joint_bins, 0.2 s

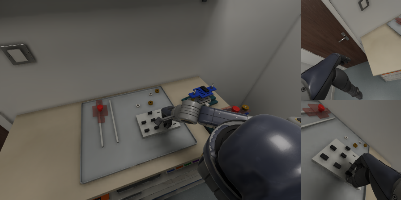R joints 97 73 -110 123 35 -58 54, 392 -341 46, 0 0 -100, 97 -24 0, 3, tips 15 34 124, 16 59 126, 6 43 74, -10 40 66, -21 39 60. L joints 94 89 -44 98 93 -99 4, 368 451 346, 0 0 -100, -100 0 0, 96, tips 15 12 123, 21 -106 124, 4 -106 125, -13 -107 122, -28 -104 102. Torso joints 601. Base. Head -34 44. Camera 99 -46 607, 59 -41 -70, -57 -83 0

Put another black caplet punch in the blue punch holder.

128 128 128 128 128 128 128 0 128 129 128 128 126 128 128 128 128 128 128 128 128 128 128 128 128 128 128 128 128 128 255 128 128 128 128 128 128 128 128 128 128 128 128 128 128 128 128 128 128 128 128 128
